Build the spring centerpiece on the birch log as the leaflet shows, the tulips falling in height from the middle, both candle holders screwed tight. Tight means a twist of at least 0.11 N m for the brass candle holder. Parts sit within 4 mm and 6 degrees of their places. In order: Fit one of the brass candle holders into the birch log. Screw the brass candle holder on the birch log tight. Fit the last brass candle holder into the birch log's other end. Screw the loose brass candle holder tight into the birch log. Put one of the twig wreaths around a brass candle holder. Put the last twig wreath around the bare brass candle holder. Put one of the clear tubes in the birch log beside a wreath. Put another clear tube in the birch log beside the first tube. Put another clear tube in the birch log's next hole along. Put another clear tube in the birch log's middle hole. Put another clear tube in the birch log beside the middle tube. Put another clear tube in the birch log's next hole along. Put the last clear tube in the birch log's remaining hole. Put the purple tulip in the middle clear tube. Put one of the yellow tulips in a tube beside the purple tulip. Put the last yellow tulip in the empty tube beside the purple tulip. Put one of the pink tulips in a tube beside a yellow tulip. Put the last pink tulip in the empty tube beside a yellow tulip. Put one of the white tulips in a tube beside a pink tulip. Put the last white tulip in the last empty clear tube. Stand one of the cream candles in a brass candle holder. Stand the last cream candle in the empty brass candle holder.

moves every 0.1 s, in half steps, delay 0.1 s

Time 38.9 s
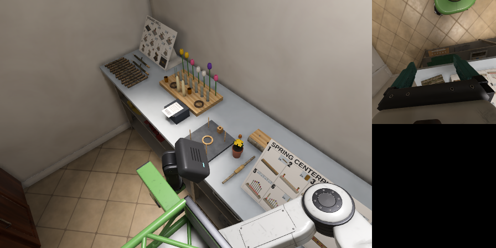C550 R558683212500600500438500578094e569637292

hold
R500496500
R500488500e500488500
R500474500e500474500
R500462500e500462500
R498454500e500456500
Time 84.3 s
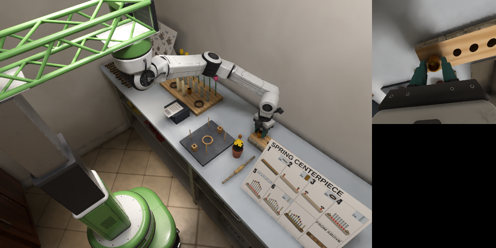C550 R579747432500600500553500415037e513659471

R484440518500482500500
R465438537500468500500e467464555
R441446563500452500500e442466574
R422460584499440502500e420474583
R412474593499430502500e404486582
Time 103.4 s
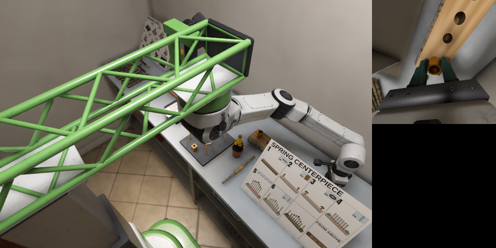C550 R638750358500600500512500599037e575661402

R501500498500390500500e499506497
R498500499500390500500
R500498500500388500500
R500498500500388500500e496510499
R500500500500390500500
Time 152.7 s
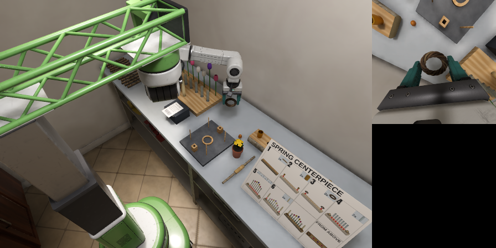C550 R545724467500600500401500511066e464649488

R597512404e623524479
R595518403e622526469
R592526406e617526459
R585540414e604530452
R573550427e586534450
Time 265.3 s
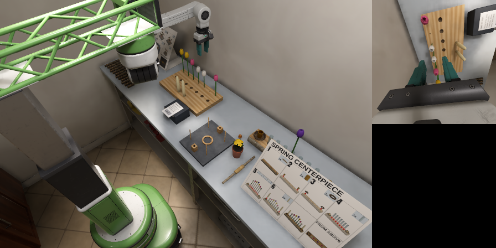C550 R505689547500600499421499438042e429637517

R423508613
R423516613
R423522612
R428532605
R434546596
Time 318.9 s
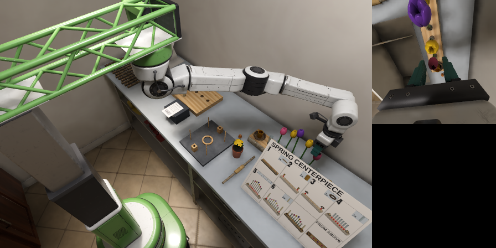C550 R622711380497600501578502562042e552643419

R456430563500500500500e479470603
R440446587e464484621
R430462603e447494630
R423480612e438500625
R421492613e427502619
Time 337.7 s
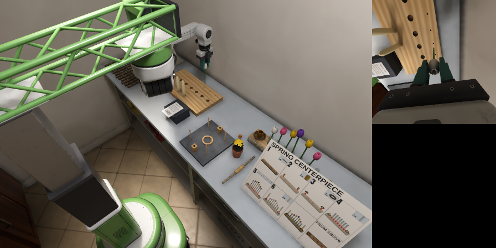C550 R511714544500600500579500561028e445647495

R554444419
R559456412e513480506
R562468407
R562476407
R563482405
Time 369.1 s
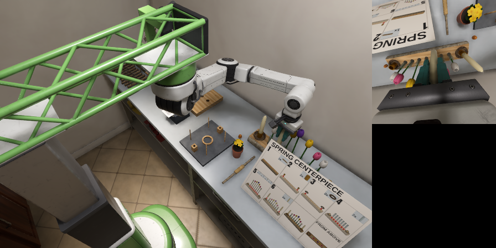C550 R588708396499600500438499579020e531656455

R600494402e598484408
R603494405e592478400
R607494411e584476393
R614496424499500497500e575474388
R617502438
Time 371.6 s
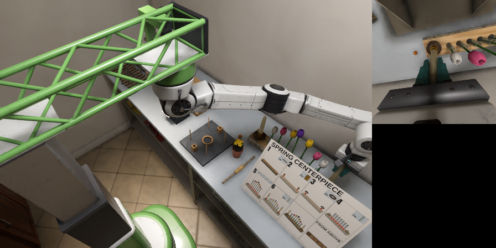C550 R638720358500600500438500579020e568652401

R501510498
R501516498
R500518500
R500522500
R500526500
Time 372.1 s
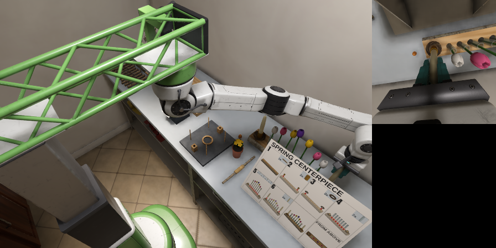C550 R638723358500600501438499578020e568653399

R500524500
R500518500
R498510499
hold
hold
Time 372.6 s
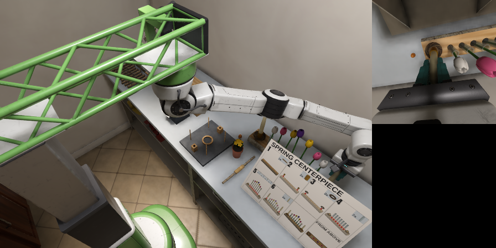C550 R638729358500600501438500578020e567656397

hold
R500498500500500500512
hold
hold
hold
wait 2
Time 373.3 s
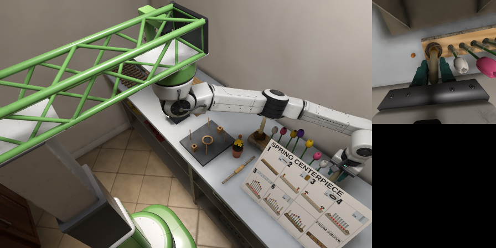C550 R638729358500600500438500578032e567656397

R500490500
R500474500
R500456500
R498444499
R500434500
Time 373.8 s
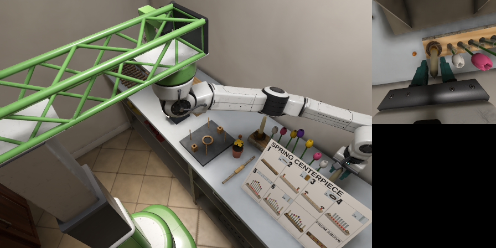C550 R638722358500600500438500578032e567654399

R500426500
R496422499e508460515
R490418499
R478428497
R463446492499500502500
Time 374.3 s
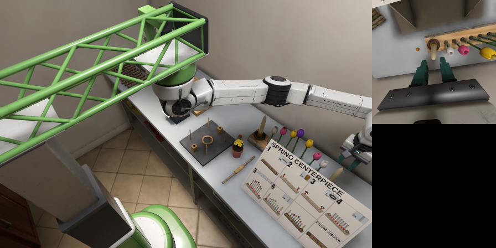C550 R637702358500600500438500578032e569645404

R457468490
R461486491
R470498494
R484502497
R494502498
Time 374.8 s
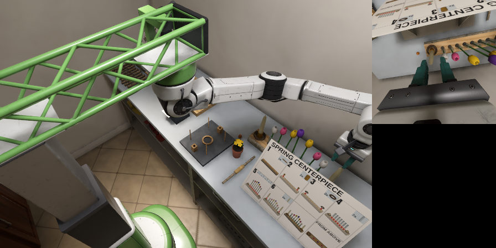C550 R628696356500600500438500578032e567645411

R498500499
hold
hold
hold
hold
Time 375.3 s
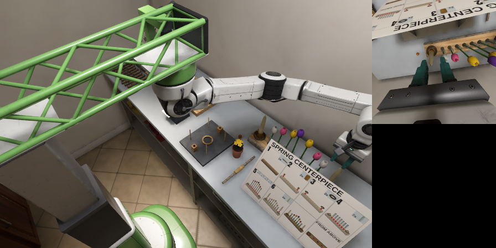C550 R627697356500600500438500578032e567645411

hold
hold
hold
hold
hold
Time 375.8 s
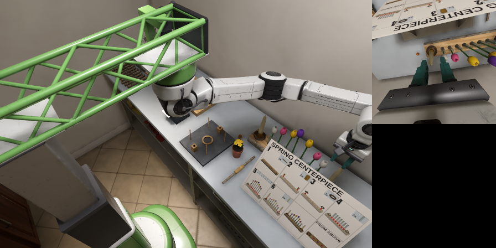C550 R627697356500600500438500578032e567645411

done
